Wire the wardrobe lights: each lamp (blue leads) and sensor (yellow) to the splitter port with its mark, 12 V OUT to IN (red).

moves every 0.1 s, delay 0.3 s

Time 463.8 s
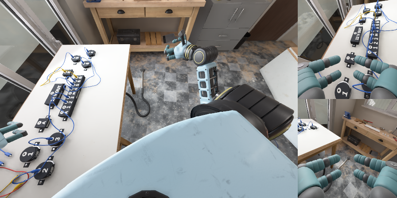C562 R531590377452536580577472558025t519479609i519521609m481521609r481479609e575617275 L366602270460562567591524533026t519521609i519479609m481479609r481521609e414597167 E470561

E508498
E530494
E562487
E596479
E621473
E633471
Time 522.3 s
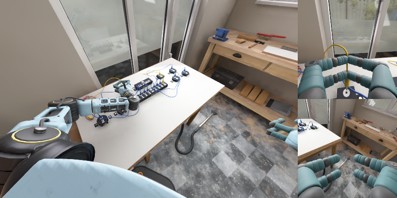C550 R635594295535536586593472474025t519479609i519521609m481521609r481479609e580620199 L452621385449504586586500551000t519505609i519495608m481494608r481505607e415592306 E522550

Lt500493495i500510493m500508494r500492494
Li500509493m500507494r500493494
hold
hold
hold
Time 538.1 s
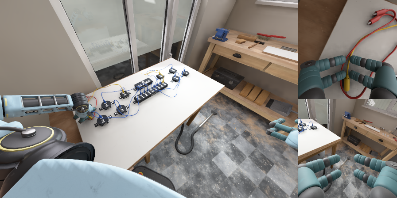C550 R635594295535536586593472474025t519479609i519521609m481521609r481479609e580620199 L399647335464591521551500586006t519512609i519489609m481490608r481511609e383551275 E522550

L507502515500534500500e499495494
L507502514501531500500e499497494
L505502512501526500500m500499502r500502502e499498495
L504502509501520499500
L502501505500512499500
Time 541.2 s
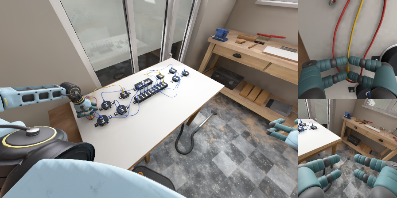C550 R636594295535536586593472474025t519479609i519521609m481521609r481479609e581620199 L405648337500600500585500553004t519510608i519490608m481491608r481510608e384550278 E522550

L500507501
Lt500496501i500504501m500504501r500496501
Lt500496501
Lt500496501i500504501m500499501r500501501
Lt500496501i500504501
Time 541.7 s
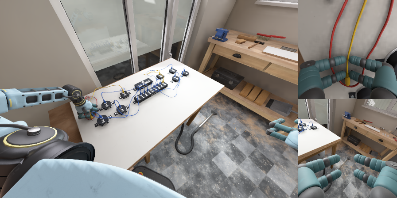C550 R635594295535536586593473474025t519479609i519521609m481521609r481479609e580620199 L404650337500600501585500553005t519511608i519489608m481489608r481511608e384551279 E522550

Lt500495501i500504501
Li500504501
Lt500498498i500504497m500504498r500496498
Lt500493494i500512491m500512492r500488492
Lt500489489i500518483m500518485r500482485
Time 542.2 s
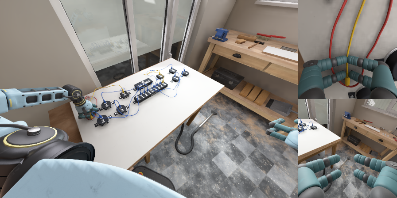C550 R635594296535536586593473474025t519479609i519521609m481521609r481479609e580620199 L404650338500600501585500553000t519505609i519492609m481489609r481511609e384551279 E522550

Lt500488489i500519483m500518484r500482484
Lm500517485
L499503501t500489491i500517486m500514488r500487489
L499501501t500491493i500514489m500512491r500489493
L498500502t500493495i500512491m500510493r500492495
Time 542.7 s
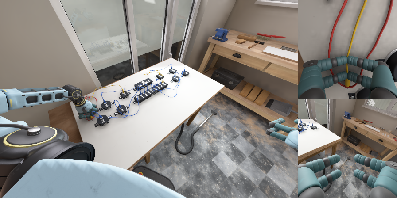C550 R635594295535536586593472474025t519479609i519521609m481521609r481479609e580620199 L404650337500600501585500553000t519505608i519493607m481493606r481506605e384551279 E522550

L498499503t500494496i500510493m500507496r500494497
L496499507t500494496i500510493m500507495r500493495
L494499510i500511492m500508494r500492494
L493498513t500493495
L493496513t500494496i500509494m500506496r500493496
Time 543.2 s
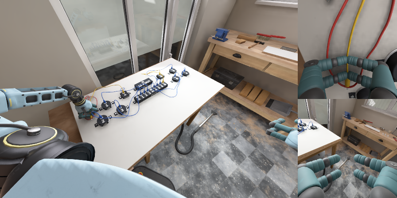C550 R635594295535536586593472474025t519479609i519521609m481521609r481479609e580620199 L404650337500600500585500553000t519505608i519494608m481494607r481507607e384551279 E522550

L493491510
L495486507
L497482505m500507495r500493495
L499481503
L499484502
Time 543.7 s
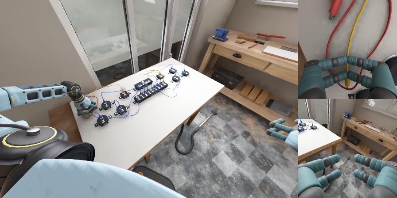C550 R636594295535536586593472474025t519479609i519521609m481521609r481479609e581620199 L401647342500600500585500553000t519505608i519494608m481493607r481506607e385552280 E522550

L499488501
hold
L499498501
hold
hold
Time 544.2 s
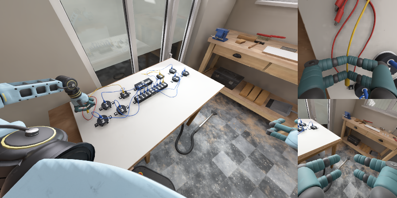C550 R635594295535536586593472474025t519479609i519521609m481521609r481479609e580620199 L401640343500600501585500553000t519505608i519494608m481493607r481506607e384550278 E522550

hold
L503489502
L507474504e498499493
L513458506t500493496i500510493m500508494r500492494
L520450509500501500500t500492494i500512490m500510492r500490492
L535459513t500491493i500514488m500512490r500488490
L549475518501501501500t500490491i500516486m500514488r500487488
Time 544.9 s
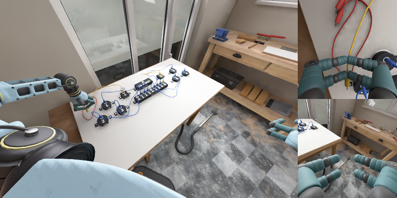C550 R636594295535536586593472474025t519479609i519521609m481521609r481479609e581620199 L402635343500600500585500553000t519505608i519494608m481494607r481506607e384549276 E522550

L555488520508501505500t500489490i500517484m500515486r500485486
L553493520516501509500t500488489i500519482m500517484r500484484
L548494517522501512500
L543494515524501514500
L541494514525501514500
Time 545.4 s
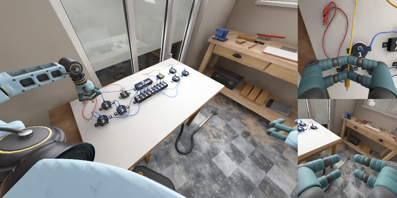C550 R636594295535536586592472474025t519479609i519521609m481521609r481479609e581620199 L418620349497600504585500552000t519504608i519494608m481494607r481506607e385551281 E522550

L540494513525501514500
L540494513525501514500
L541494513525501514500
L541494512525501514500
L541495511525500514500
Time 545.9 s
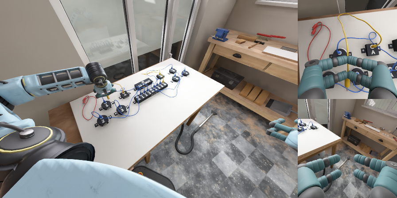C550 R635594295535536586593472474025t519479609i519521609m481521609r481479609e580620199 L439616357475588541586501551000t519504608i519495608m481494607r481506607e391561294 E522550

L538495510524500514500e541528534
L537497509522500513500e543509536
L537497509522501513500e552483542
L538496510523500514500e562470544
L540496510524500514500e577458542
